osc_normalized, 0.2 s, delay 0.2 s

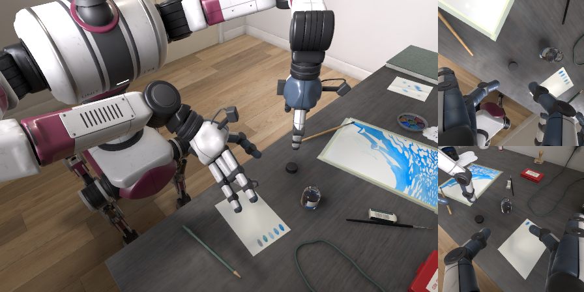R 694 85 857, 66 48 -59, 63 -78 7, 67, tips 0 -45 145, 23 99 132, 0 40 146, -23 99 132. L 684 242 853, 11 -7 -99, 60 -79 12, 51, tips 0 41 145, 23 -98 133, 0 -28 145, -23 -98 133. Camera 943 -201 1296, -56 44 -70, 65 76 -4

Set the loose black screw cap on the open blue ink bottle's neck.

[0.066, 0.071, -0.117, 0.034, -0.054, 0.001, -0.09, 0.000, 0.000, 0.000, 0.000, 0.000, 0.000, 0.000, 0.000, 0.000, 0.000, 0.008, -0.004, 0.019, -0.010, -0.078, 0.030, 0.068, 0.113, 0.06, 0.000, 0.000, 0.000, 0.000, 0.000, 0.000, 0.000, 0.000, 0.000, 0.000, 0.000, 0.000]
